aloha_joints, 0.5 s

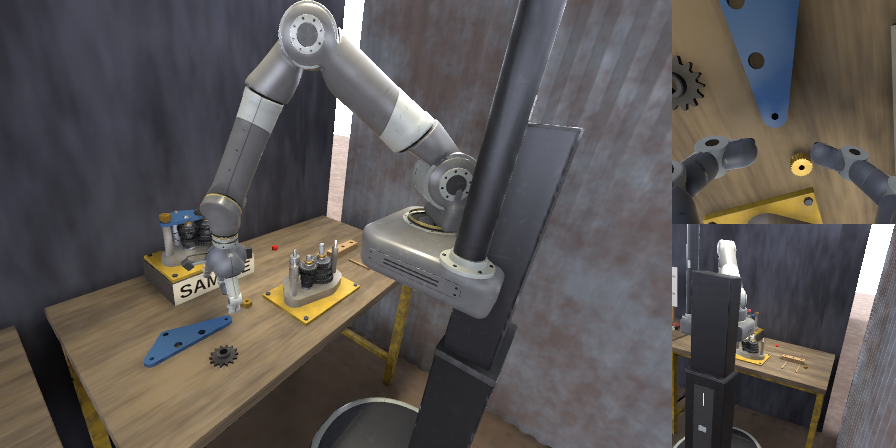R joints -41 47 -4 111 -6 24 50, 466 292 66, 5 -2 -100, 95 -31 5, 47, tips 0 -36 158, 30 124 157, 0 34 160, -30 124 157. Torso joints 872. Base. Camera -159 665 589, 56 -74 -37, -77 -63 9
[-0.708, 0.821, -0.069, 1.939, -0.096, 0.418, 0.865, 0.31, 0.000, -0.036, 0.158, 0.030, 0.124, 0.157, 0.000, 0.034, 0.160, -0.030, 0.124, 0.157, 0.872, 0.000, 0.000, 0.000]

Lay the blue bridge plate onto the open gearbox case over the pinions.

[-0.734, 0.914, -0.042, 1.853, -0.126, 0.397, 0.821, 0.31, 0.000, -0.036, 0.159, 0.030, 0.125, 0.157, 0.000, 0.034, 0.160, -0.030, 0.124, 0.157, 0.872, 0.000, 0.000, 0.000]
